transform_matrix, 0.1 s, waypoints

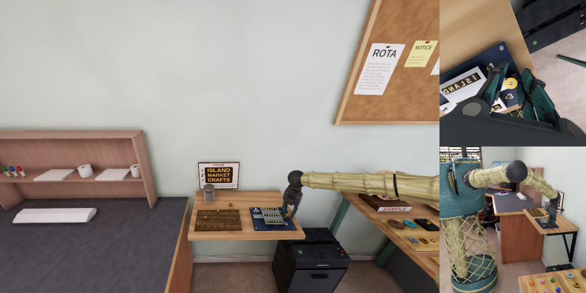R 622 -566 42, -1 0 -100, -84 -55 1, 30. Base. Camera 139 -26 729, 88 -24 -41, -26 -96 0
matrix: 0.546 -0.838 -0.009 0.622 -0.838 -0.546 0.000 -0.566 -0.005 0.007 -1.000 0.042; gripper: 0.030
base: 0.000 0.000 0.000

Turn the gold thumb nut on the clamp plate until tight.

matrix: 0.938 -0.346 -0.010 0.627 -0.346 -0.938 0.001 -0.560 -0.009 0.002 -1.000 0.042
